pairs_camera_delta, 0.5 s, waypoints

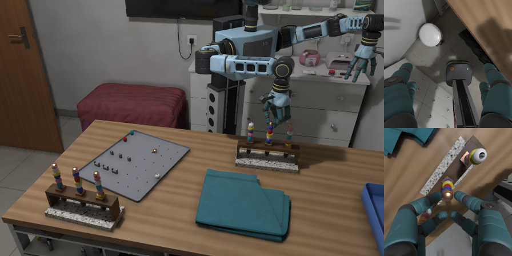R 323 -25 1224, 0 85 52, -48 -46 75, 18, tips 18 -17 130, 19 18 131, -19 11 128, -19 -8 128. L 729 -231 1372, 0 85 52, -84 29 -47, 112, tips 19 66 131, 19 -66 131, -19 -66 131, -19 66 131. Base. Camera 1657, 0 -85 -52

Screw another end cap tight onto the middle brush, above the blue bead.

R: position x=-20 y=-5 z=+8 rotation rx=-0.3 ry=-62.8 rz=-38.1 grip=+2 thumb thumb_x=+0 thumb_y=-1 thumb_z=+0 index index_x=+0 index_y=+0 index_z=+0 middle middle_x=+0 middle_y=+6 middle_z=+2 ring ring_x=+0 ring_y=-7 ring_z=+2 | L: position x=+0 y=+0 z=+0 rotation rx=-0.1 ry=+0.0 rz=+0.0 | base forward=+0 left=+0 turn_left=+0.0
